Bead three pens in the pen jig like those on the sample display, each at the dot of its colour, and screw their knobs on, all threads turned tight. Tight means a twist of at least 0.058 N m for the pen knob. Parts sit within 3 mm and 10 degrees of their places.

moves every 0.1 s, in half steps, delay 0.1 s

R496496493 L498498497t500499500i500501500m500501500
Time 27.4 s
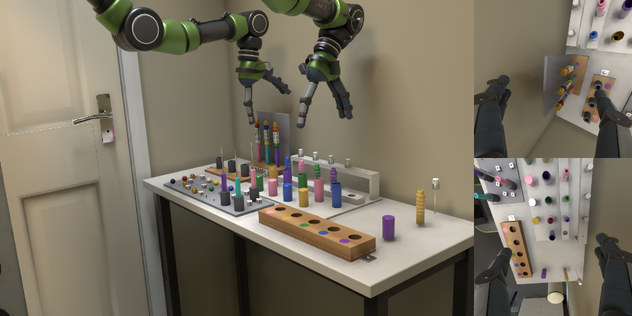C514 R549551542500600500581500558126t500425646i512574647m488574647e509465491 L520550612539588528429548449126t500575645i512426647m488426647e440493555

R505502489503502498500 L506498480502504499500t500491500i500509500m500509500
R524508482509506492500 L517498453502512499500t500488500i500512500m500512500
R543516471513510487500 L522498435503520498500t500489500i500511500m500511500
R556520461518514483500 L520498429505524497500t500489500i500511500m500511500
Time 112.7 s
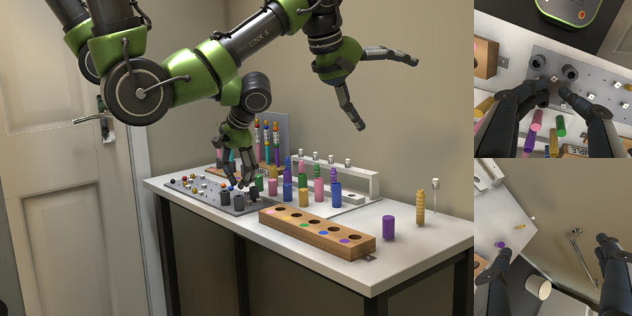C514 R567531483577558526561421495126t500425646i512574647m488574647e460519441 L496588547500600500424500565015t500517645i512484646m488484646e426509530

hold
L496514501
L494530502
L492544503
L495550503
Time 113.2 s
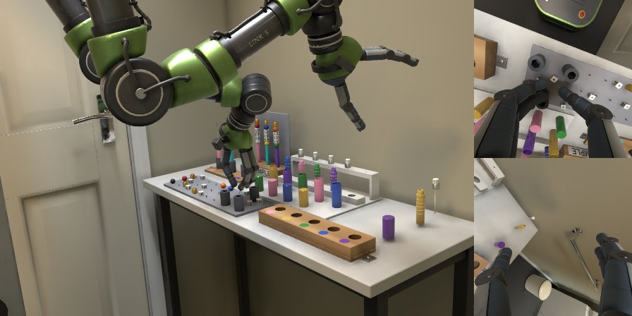C514 R567531483577558526561421495126t500425646i512574647m488574647e460519441 L495590547499600500424500565015t500517645i512484646m488484646e426509530

L495544503
L497534502
L497520499
L497512499
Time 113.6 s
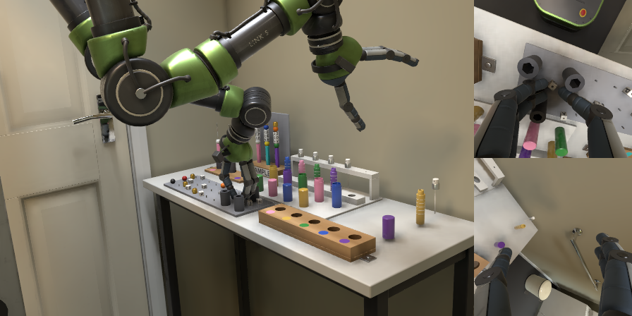C514 R567531483577558526561421495126t500425646i512574647m488574647e460519441 L495598548499600500424500566015t500517645i512484646m488484646e430507530

hold
hold
hold
Lt500496500i500504500m500504500
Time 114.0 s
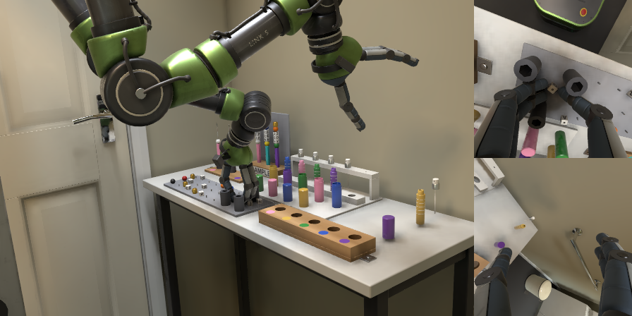C514 R567531483577558526561421495126t500425646i512574647m488574647e460519441 L495600547500600500424500565015t500517645i512484646m488484646e430507530

Lt500495500i500505500
Lm500504500
Lt500495500i500505500m500505500
Lt500497500i500505500
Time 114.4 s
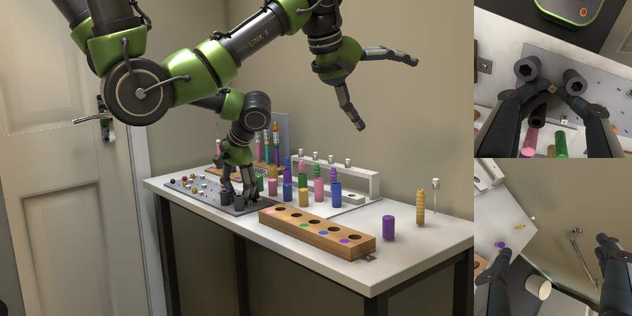C514 R567531483577558526561421495126t500425646i512574647m488574647e460519441 L495599548499600500424500565008t500513646i512488647m488489646e430507530

Lt500500499i500500499m500505500
Lt500500499i500499499m500505500
Lt500498499i500502499m500502500
Lt500495499i500505499m500501499
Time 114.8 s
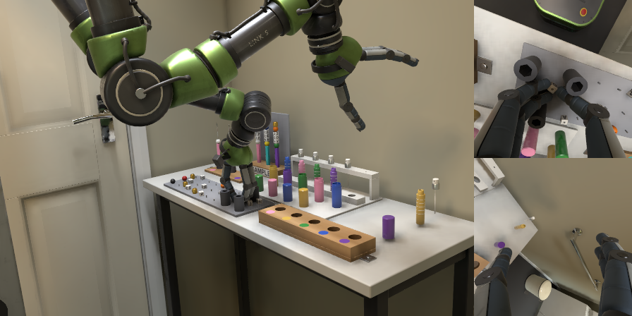C514 R567531483577558526561421495126t500425646i512574647m488574647e460519441 L495600548499600500424500565005t500513645i512487647m488494647e430507530

Lt500494499i500506499
Lt500495498
Li500506498
hold
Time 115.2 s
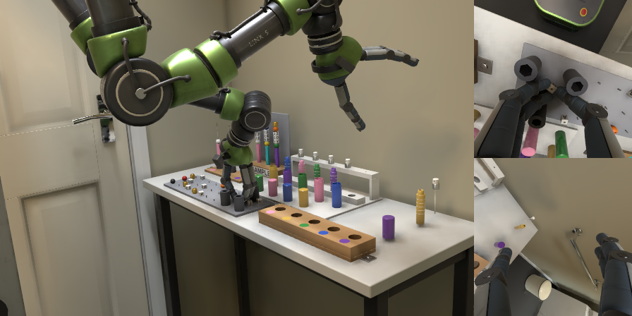C514 R567531483577558526561421495126t500425646i512574647m488574647e460519441 L495599548500600500424500565003t500511645i512488647m488494646e430507530

L497498499
L497496499
L497492499
L498490501
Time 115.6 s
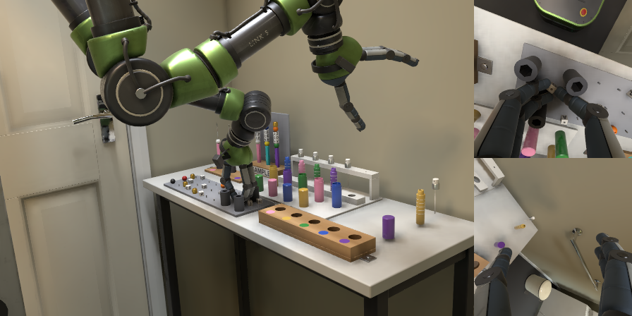C514 R567531483577558526561421495126t500425646i512574647m488574647e460519441 L495599547499600500424500565003t500511645i512488647m488494646e430507530

hold
L497496502500498500500
hold
L497498499
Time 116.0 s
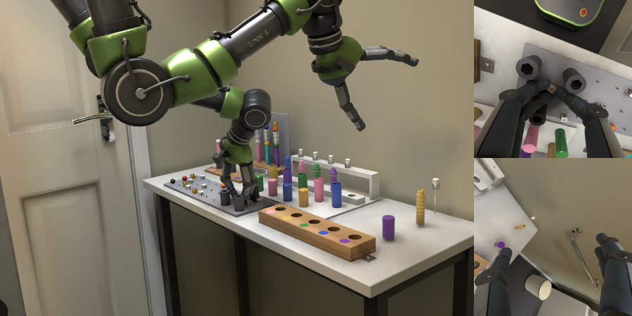C514 R567531483577558526561421495126t500425646i512574647m488574647e460519441 L495598548500600500424500565003t500511645i512488647m488494646e430507530

hold
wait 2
L497480499
L497456502500502500500
L498422511500510500500
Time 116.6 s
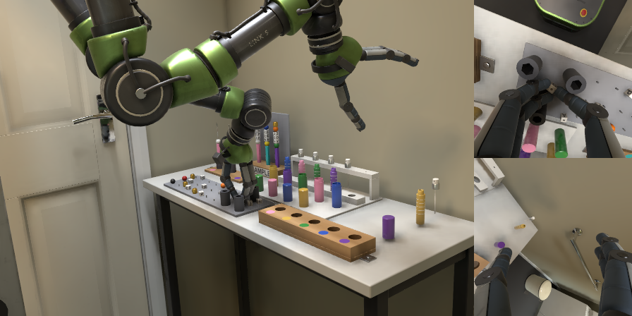C514 R567531483577558526561421495126t500425646i512574647m488574647e460519441 L495597547499600500424500565003t500511645i512488647m488494646e428508530

L498398523500518500500
L500380533498532501500
L501372545497546502500
L502374558495558503500
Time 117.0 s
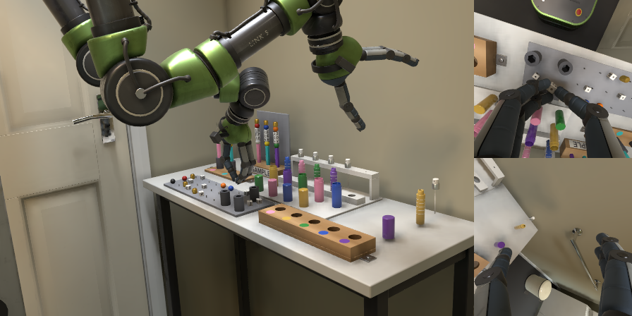C514 R567531483577558526561421495126t500425646i512574647m488574647e460519441 L495584550500600500430500571003t500511645i512488647m488494646e423510530

L504380572495564503500
L504400593495568503500
L506422611496572505500
L509450626496574505500t500497500i500507498
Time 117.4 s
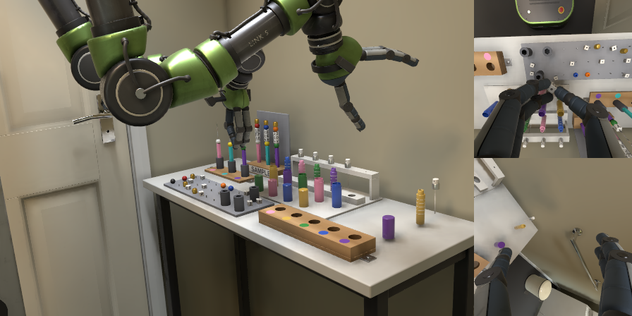C514 R567531483577558526561421495126t500425646i512574647m488574647e460519441 L496563563497600496462502592003t500511645i512488647m488494646e420512534

L510470635498574504500
L509486638497572502500
L507494639497568502500
L508498636497562502500
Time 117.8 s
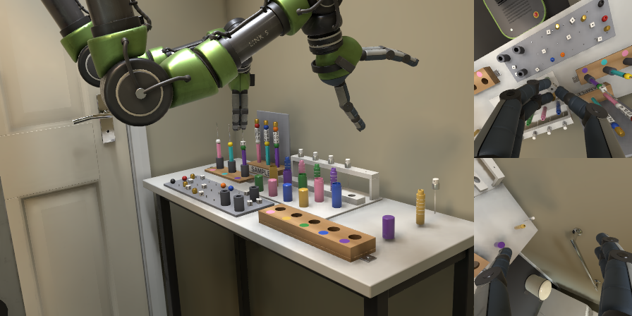C514 R567531483577558526561421495126t500425646i512574647m488574647e460519441 L498558582493600496497504600003t500511646i512489647m488494646e421511539

L508500629498552501500
L506500604498540501500
L503500574500526500500
L502498544499516498500
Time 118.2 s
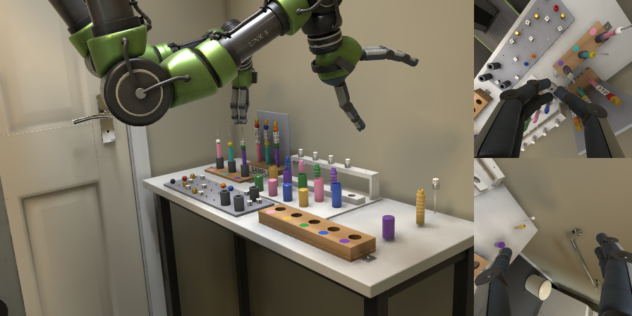C514 R567531483577558526561421495126t500425646i512574647m488574647e460519441 L500558604490599496530507595003t500511646i512489647m488494646e424507549

L499498524
hold
hold
hold
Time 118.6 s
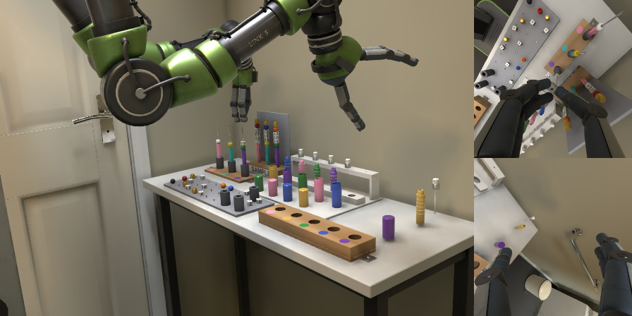C514 R567531483577558526561421495126t500425646i512574647m488574647e460519441 L500558609491599496535507594003t500511646i512489647m488494646e425506551

L499500498
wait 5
L498498497
hold
hold
L497498499
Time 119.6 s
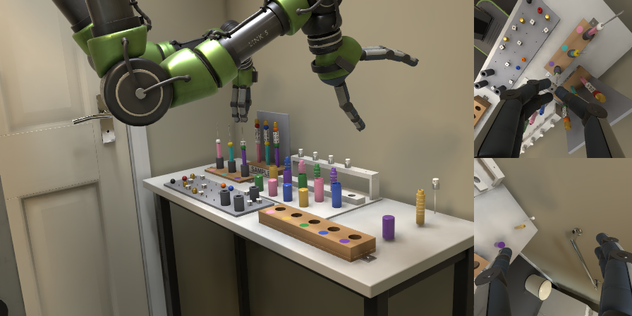C514 R567531483577558526561421495126t500425646i512574647m488574647e460519441 L500558609491599496534507594003t500511646i512489647m488494646e424506551

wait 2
L498506504503490498500
L500516507505478497500
L500522507507472496500
L499522506507472496500
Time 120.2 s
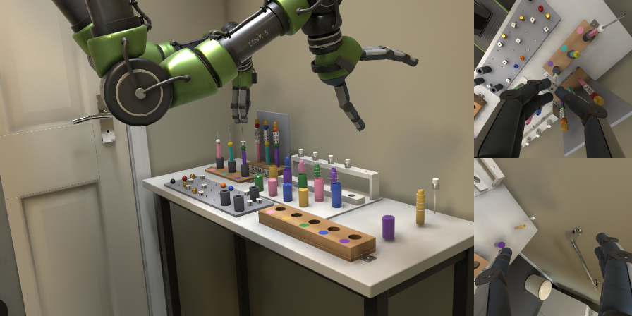C514 R567531483577558526561421495126t500425646i512574647m488574647e460519441 L500559609492600497528505596003t500511646i512489647m488494646e425506551

L498524504505480497500
L498530501503488498500
L498540501
L498548501
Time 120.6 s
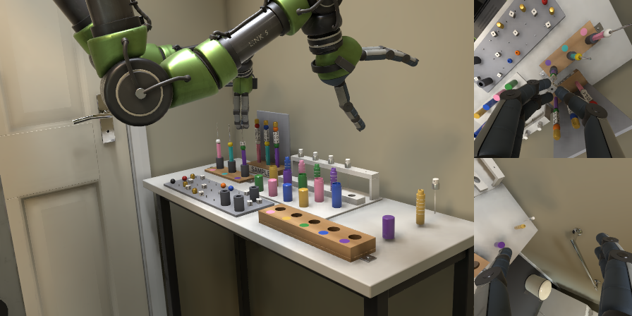C514 R567531483577558526561421495126t500425646i512574647m488574647e460519441 L500564610494600499518502598003t500511646i512489647m488494646e425506551

L498546501
L498536501
L498524501
hold
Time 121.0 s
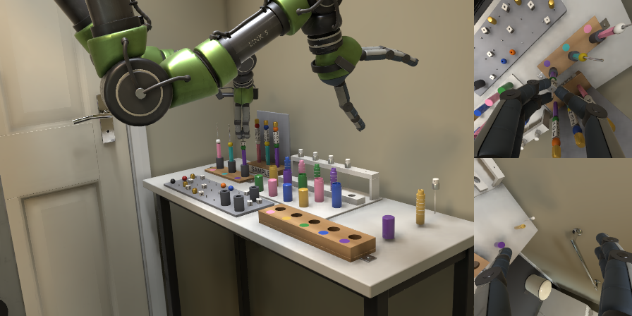C514 R567531483577558526561421495126t500425646i512574647m488574647e460519441 L501571611494600499517502598003t500511646i512489647m488494646e426506551

L497506499
hold
hold
hold
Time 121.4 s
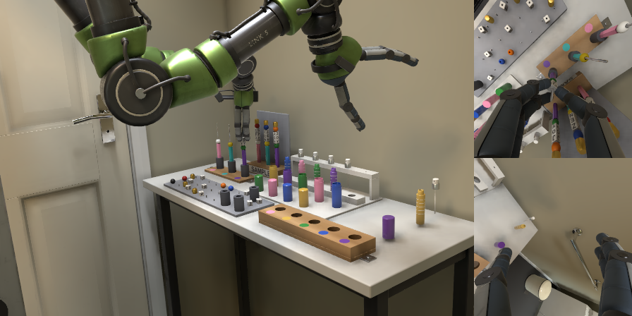C514 R567531483577558526561421495126t500425646i512574647m488574647e460519441 L500572611494600499517502598003t500511646i512489647m488494646e426506551

hold
hold
Li500506498
Lt500499499i500502499
Lt500501500i500499500
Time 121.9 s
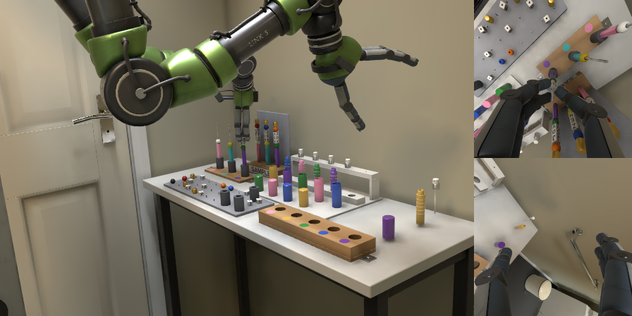C514 R567531483577558526561421495126t500425646i512574647m488574647e460519441 L500572611494600499517502598003t500511646i512488647m488494646e426506551

Lt500502500i500498500m500498500
Lt500503500i500497500m500496500
Lt500504500i500496500m500495500
Lt500504500m500493501
